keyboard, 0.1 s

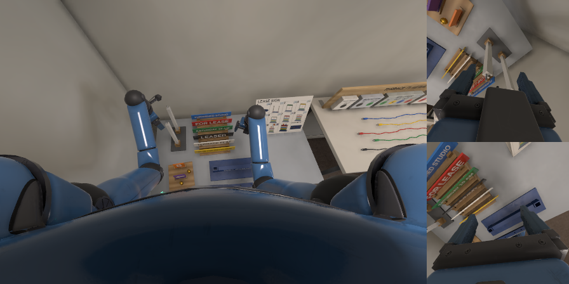R 184 735 416, -2 99 14, 94 7 -32, 94. L -323 680 453, 1 99 17, -66 -12 74, 94. Base. Camera 1049, 0 90 43, 100 0 0

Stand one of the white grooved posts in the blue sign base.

L> x38
